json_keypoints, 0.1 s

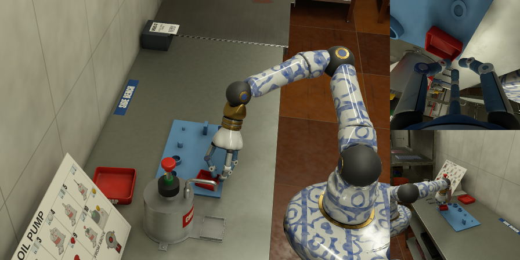R 434 -35 58, 11 46 -88, -97 23 0, 17, tips 0 -17 146, 15 8 147, -14 8 146. Base. Camera 374 1039 1159, 10 -75 -65, -99 -15 2
{"arm": {"points": [420.7, -89.9, 164.3, 452.2, -39.5, 58.4, 415.9, -30.9, 58.2], "thumb": [0.0, -16.7, 146.5], "index": [14.6, 8.4, 146.7], "middle": [-14.1, 8.2, 146.5]}, "base": [0.0, 0.0, 0.000]}

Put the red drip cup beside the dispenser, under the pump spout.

{"arm": {"points": [422.2, -90.5, 146.7, 453.5, -40.1, 40.6, 416.8, -31.1, 40.8], "thumb": [0.0, -16.9, 146.5], "index": [14.6, 8.4, 146.8], "middle": [-14.6, 8.7, 146.6]}, "base": [0.0, 0.1, 0.000]}
